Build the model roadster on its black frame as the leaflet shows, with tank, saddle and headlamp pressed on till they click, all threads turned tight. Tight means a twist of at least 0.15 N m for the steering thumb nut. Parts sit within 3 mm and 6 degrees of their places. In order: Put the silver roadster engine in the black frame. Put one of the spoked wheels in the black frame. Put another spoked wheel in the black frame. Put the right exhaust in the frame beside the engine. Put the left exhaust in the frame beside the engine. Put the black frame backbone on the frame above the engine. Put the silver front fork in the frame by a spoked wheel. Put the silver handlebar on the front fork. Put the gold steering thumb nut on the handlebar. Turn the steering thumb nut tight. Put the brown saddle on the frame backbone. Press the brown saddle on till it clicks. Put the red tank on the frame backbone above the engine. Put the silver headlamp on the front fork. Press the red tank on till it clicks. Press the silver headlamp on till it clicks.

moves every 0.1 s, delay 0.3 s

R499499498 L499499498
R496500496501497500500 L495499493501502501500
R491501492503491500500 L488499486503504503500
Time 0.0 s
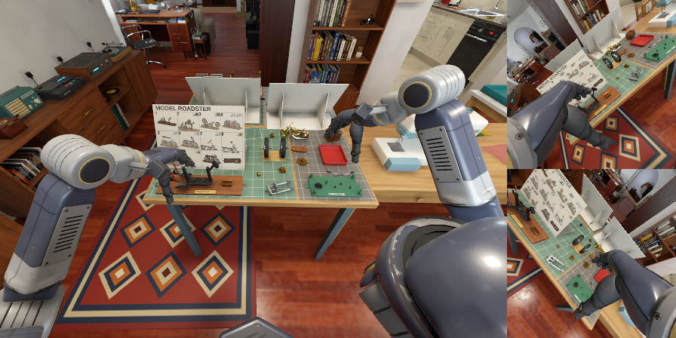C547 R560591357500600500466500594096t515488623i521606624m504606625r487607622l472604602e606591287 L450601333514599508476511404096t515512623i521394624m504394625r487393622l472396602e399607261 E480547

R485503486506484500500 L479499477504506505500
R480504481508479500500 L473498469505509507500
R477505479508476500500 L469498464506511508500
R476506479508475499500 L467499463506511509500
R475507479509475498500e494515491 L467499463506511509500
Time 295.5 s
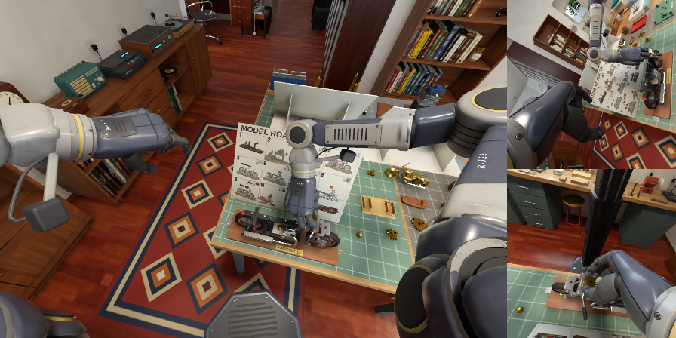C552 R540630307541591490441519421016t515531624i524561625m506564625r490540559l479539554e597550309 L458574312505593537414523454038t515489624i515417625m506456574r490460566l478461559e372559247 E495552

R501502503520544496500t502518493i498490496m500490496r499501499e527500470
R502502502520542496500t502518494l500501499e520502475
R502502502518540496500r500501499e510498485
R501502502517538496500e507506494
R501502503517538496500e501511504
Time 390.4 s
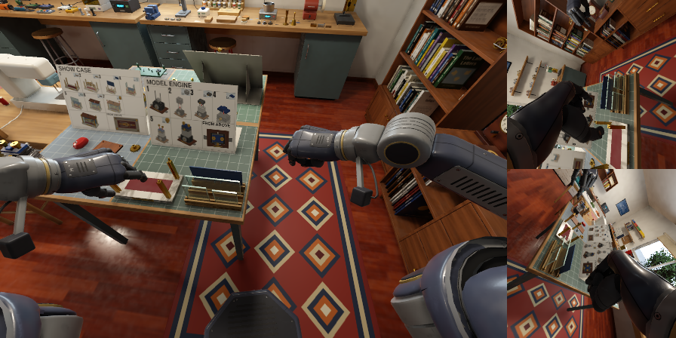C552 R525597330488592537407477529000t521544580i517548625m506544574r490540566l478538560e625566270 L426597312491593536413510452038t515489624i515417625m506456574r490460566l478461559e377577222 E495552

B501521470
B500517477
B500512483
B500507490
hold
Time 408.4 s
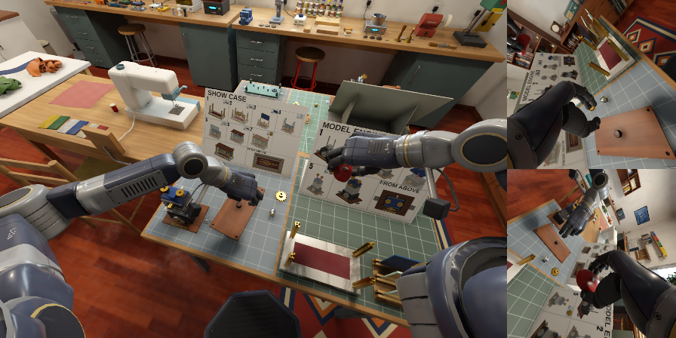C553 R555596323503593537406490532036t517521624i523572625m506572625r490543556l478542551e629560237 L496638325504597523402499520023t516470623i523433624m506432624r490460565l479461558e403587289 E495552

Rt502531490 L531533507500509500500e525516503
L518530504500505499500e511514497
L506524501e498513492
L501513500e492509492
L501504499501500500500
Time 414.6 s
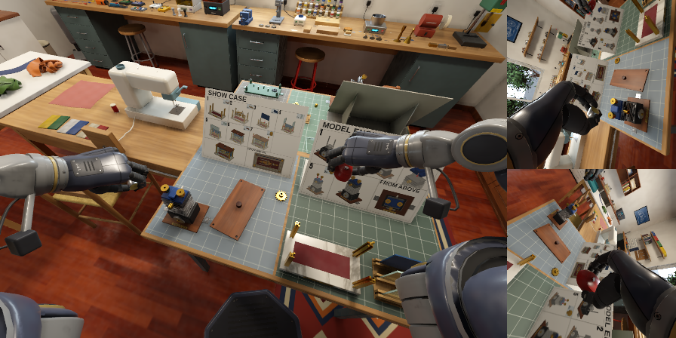C552 R555596323503593537406490532036t514522624i523572625m506572625r490543556l478542551e629560238 L427597311491593535413510452014t516466624i524437625m506437625r490457556l478458551e379574219 E495552

Rt503531490 Lt499482494
L502500499
hold
B498497498
B494491496
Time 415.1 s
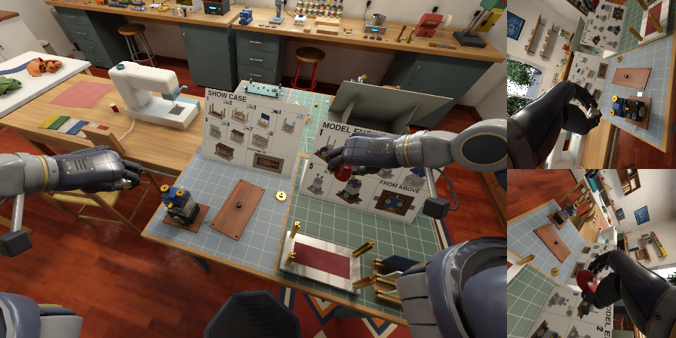C553 R555596323503593537406490532036t514522624i523572625m506572625r490543556l478542551e629560237 L427596311491593536413510451015t515467624i524438625m506437625r490457556l478458551e379574218 E495552

B490483492
B486477489
B482471486
B479465484
B476460481
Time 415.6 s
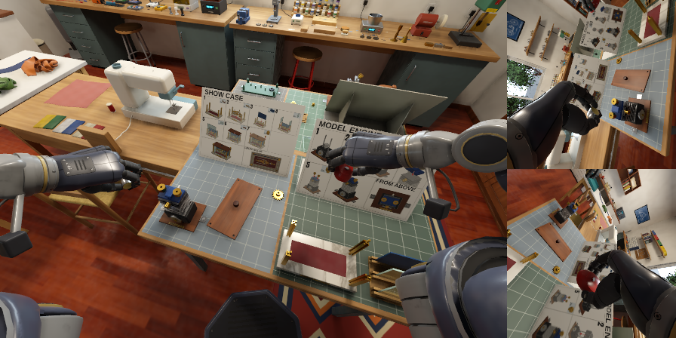C553 R556596323503593537406490532036t514522624i523572625m506572625r490543556l478542551e633561235 L428597311491593535413510452015t514467624i524438625m506437625r490457556l478458551e382574218 E495552

B472456478
B469452476
B467448475
B465445473
Lt501480493i498508497 B464442474
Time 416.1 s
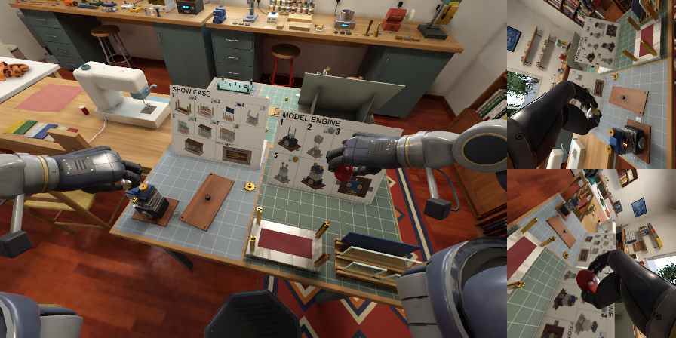C553 R555596323503593537406490532036t514522624i523572625m506572625r490543556l478542551e633560234 L427596311491593535413510452015t514467624i524438625m506437625r490457556l478458551e383574217 E495552

Rt504531490 B463439473
B462440470
B461440469
B463443471
B465445472
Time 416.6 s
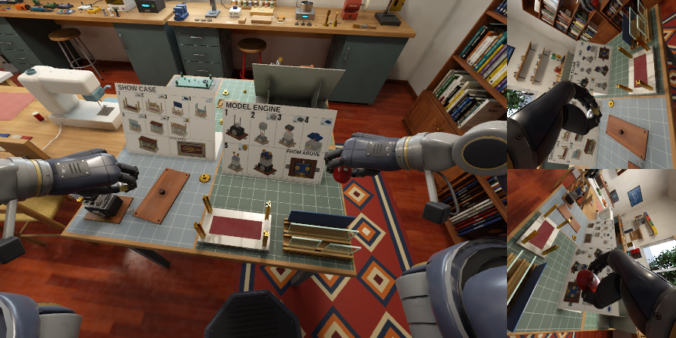C553 R551597321502593537406489533036t515521624i523572625m506572625r490543556l478542551e627558232 L423596309490593536413509452015t515467624i524438625m506437625r490457556l478458551e378577213 E495552

R497502504 B466447474
B468450475
B470453477
B472457479
B475461481
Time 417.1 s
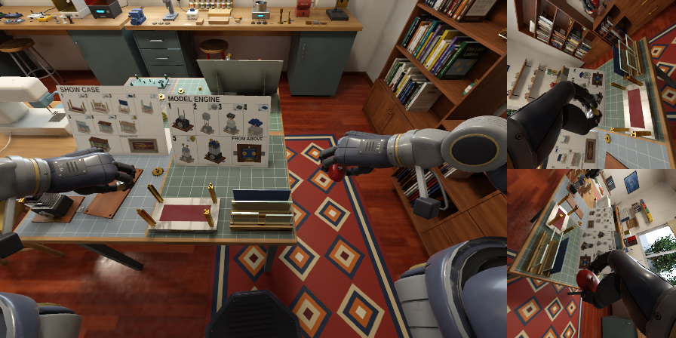C553 R550597323503593537406490532036t516521624i523572625m506572625r490543556l478542551e627558236 L421597311491593535413510451015t515467624i524438625m506437625r490457556l478458551e378577214 E495552

B479466483
B484472486
B489479489
B492485492
B495491496
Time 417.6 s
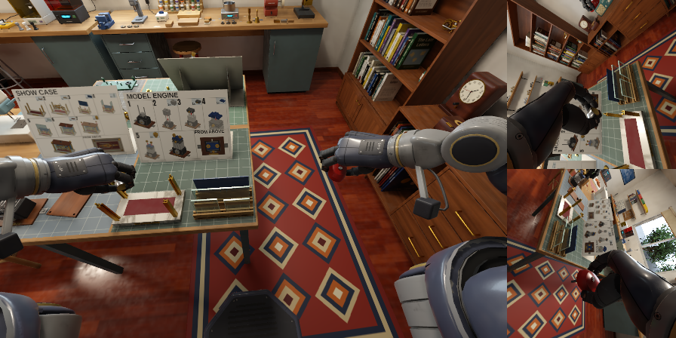C552 R549596324502593537406489532036t516521624i523572625m506572625r490543556l478542551e623557243 L421596312490593536413510451015t515467624i524438625m506437625r490457556l478458551e373577219 E495552

B498496500
B500497505
B500493512
B499487519
B499481525
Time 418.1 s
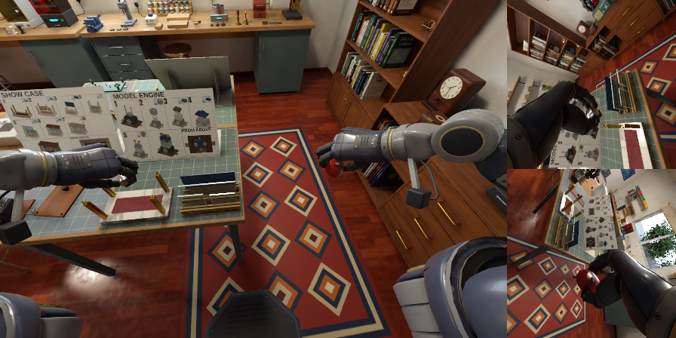C552 R550597328503593537406490532036t516521624i523572625m506572625r490543556l478542551e624557249 L421597316490593535413509451015t515467624i524438625m506437625r490457556l478458551e373576224 E495552

B500477531
L503501504 B501473538
B502469544
B502465549
B503461556
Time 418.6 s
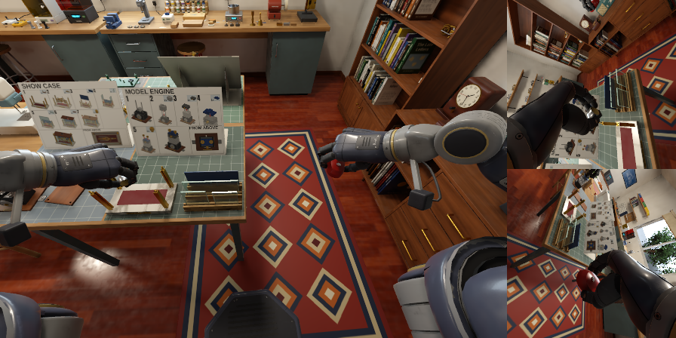C552 R550596328503593537406490532036t516521624i523572625m506572625r490543556l478542551e625557252 L421596316491593536413510452015t515467624i524438625m506437625r490457556l478458551e375576224 E495552

B505457561
B505454565
B503451568
Rt502531490 B502449571
B502447574
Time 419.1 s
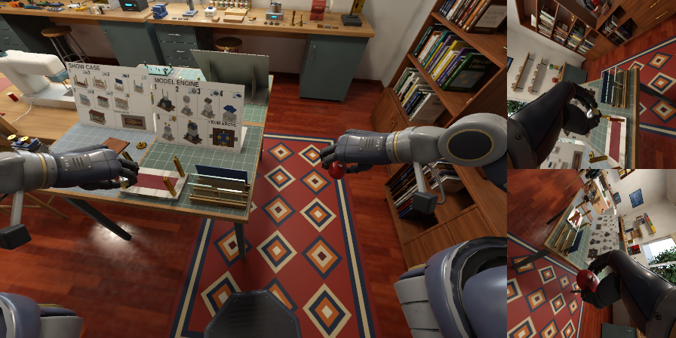C552 R553596326504593537406491532036t516521624i523572625m506572625r490543556l478542551e631559247 L424597314491593536413510451015t515467624i524438625m506437625r490457556l478458551e381575219 E495552

B503445577
B504444580
B504443581
B504441582
Lt502481493m500512494 B506439582
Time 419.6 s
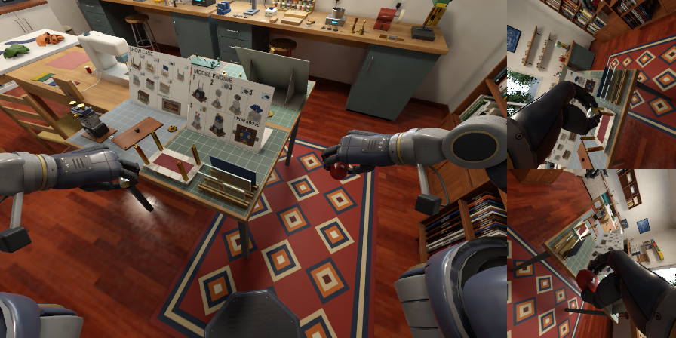C552 R552596326503593537406490532036t515521624i523572625m506572625r490543556l478542551e629559249 L424596314491593536413510451015t515467624i524438625m506437625r490457556l478458551e380575219 E495552

B507440583
B505442583
B503443582
B503444580
B503446577
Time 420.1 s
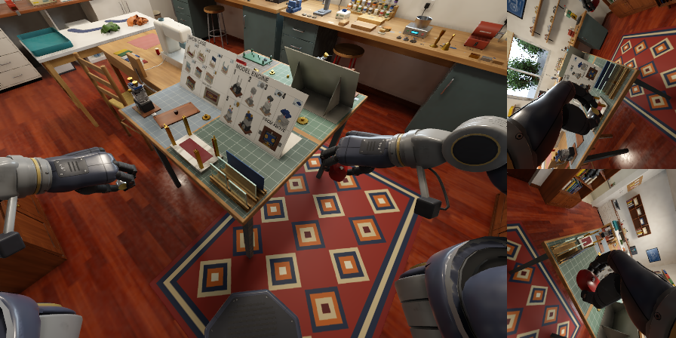C553 R550597323502593537406490532036t515521624i523572625m506572625r490543556l478542551e625558244 L421596311490593536413509451015t516467624i524438625m506437624r490457556l478458551e377577212 E495552

B503447574
B503449571
B503452568
B503455564
B503458559
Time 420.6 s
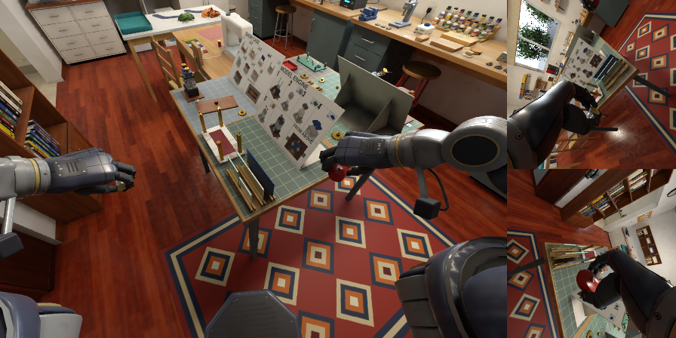C553 R550597323503593537406490532036t515521624i523572625m506572625r490543556l478542551e624558240 L421597311491593536413510451015t516467624i524438625m506437624r490457556l478458551e375577216 E495552

B502461554
Lt499481493m499511495 B501465548
B501470542
B501474537
B501478531
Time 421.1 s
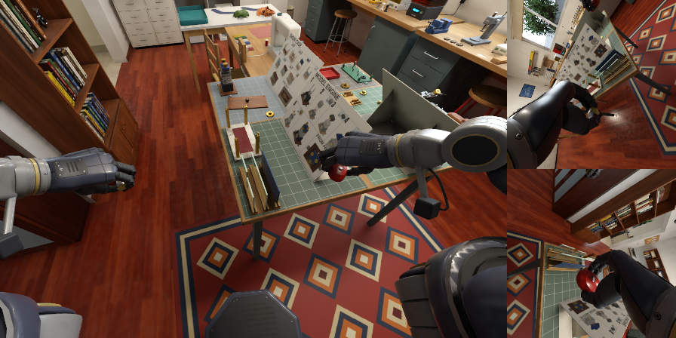C553 R550597323503593537406490532036t515521624i523572625m506572625r490543556l478542551e624558240 L421597311491593535413510451015t516467624i524438625m506437624r490457556l478458551e375577216 E495552

B500483524
B500488517
B500492511
hold
B500498501
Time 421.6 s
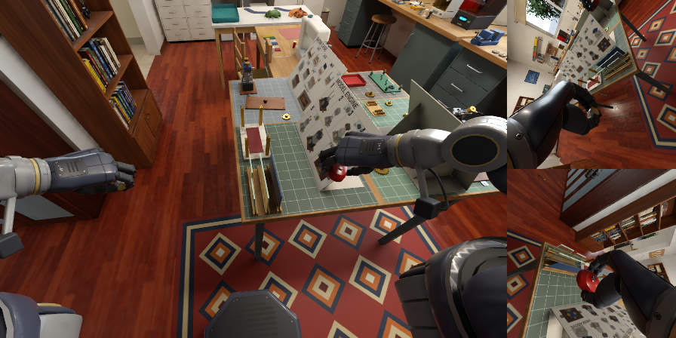C553 R550597323503593537406490532036t515521624i523572625m506572625r490543556l478542551e624558240 L421597311490593535413510451015t515467624i523438625m505437624r490457556l478458551e375577215 E495552

B500495500
B500490500
B500486499
B500482499
B500479500
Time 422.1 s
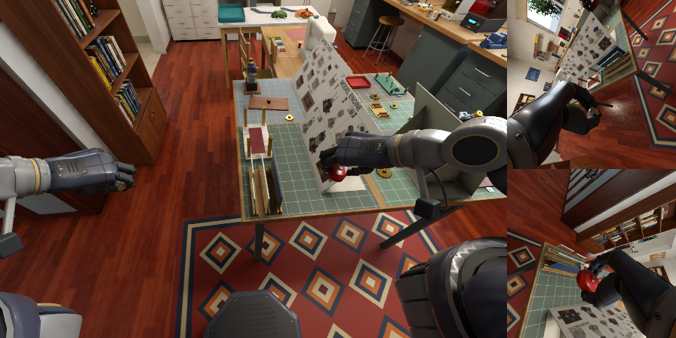C553 R550596323503593537406490532036t515521624i523572625m506572625r490543556l478542551e626558240 L422597311491593535413510451015t515467624i523438625m505437624r490457556l478458551e377577216 E495552

B500475500
B500471500
B500467500
B500464500
B500461500
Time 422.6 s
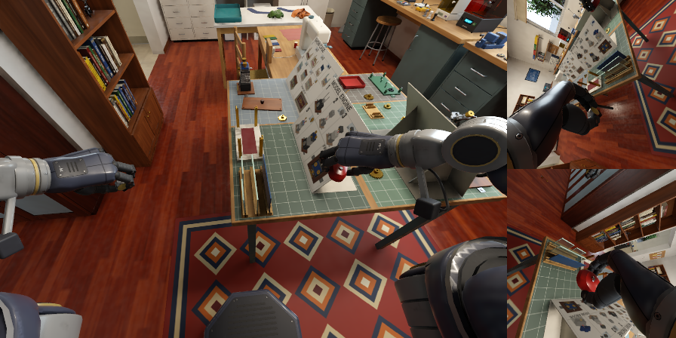C553 R550597323503593537406490532036t515521624i523572625m506572625r490543556l478542551e626558240 L422597311491593535413510451015t515467624i523438625m505437624r490457556l478458551e377577216 E495552

Rt501531490 B500458500
B500454500
B500451500
Lt499481493 B500448500
B500446500
